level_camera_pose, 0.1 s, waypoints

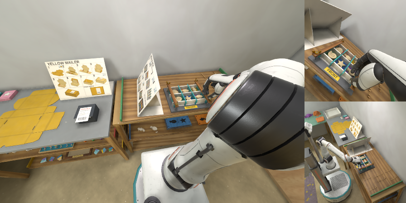R 373 488 472, -2 100 5, -30 -6 95, 13, tips 21 49 177, 33 84 178, 9 84 178, -14 57 94, -31 55 84. Base. Camera 652, 0 76 64, 100 0 0
R593622368498600505470494595013t500500500i500500500m500500500r500500500l500500500 B500500500

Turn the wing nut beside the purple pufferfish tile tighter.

R593622368498600506472494596013t500501500m499498498l501500499 B502480500
